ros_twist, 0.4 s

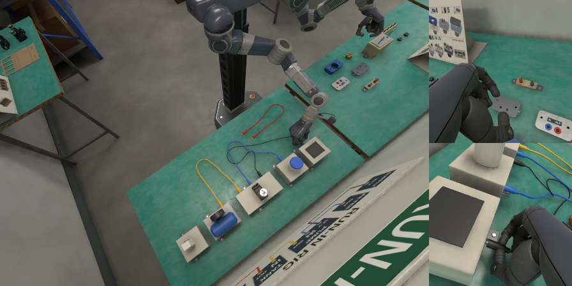R 602 -109 34, 35 -3 -94, -8 -100 0, 0, tips 17 35 106, 19 56 108, 7 45 64, -10 43 57, -22 42 52. L 407 444 229, 25 -27 -93, -73 -69 0, 14, tips 17 -26 107, 17 -67 108, 6 -43 74, -10 -40 66, -22 -39 59. Base. Camera 716 -603 1004, -37 13 -92, 57 81 -11

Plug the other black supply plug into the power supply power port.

right_twist: {linear: {x: 0.017, y: 0.000, z: 0.003}, angular: {x: 0.01, y: 0.00, z: -0.12}}
right_gripper: {position: 0.000}
right_thumb: {thumb_x: 0.000, thumb_y: 0.000, thumb_z: 0.000}
right_index: {index_x: 0.000, index_y: 0.000, index_z: 0.000}
right_middle: {middle_x: 0.000, middle_y: 0.000, middle_z: 0.000}
right_ring: {ring_x: 0.000, ring_y: 0.000, ring_z: 0.000}
right_little: {little_x: -0.001, little_y: 0.000, little_z: -0.003}
left_twist: {linear: {x: -0.001, y: 0.000, z: 0.001}, angular: {x: 0.00, y: 0.00, z: 0.00}}
left_gripper: {position: 0.014}
left_thumb: {thumb_x: 0.000, thumb_y: 0.000, thumb_z: 0.000}
left_index: {index_x: 0.000, index_y: 0.000, index_z: 0.000}
left_middle: {middle_x: 0.000, middle_y: 0.000, middle_z: 0.000}
left_ring: {ring_x: 0.000, ring_y: 0.000, ring_z: 0.000}
left_little: {little_x: 0.000, little_y: 0.000, little_z: 0.000}
cmd_vel: {linear: {x: 0.000, y: 0.000}, angular: {z: 0.000}}
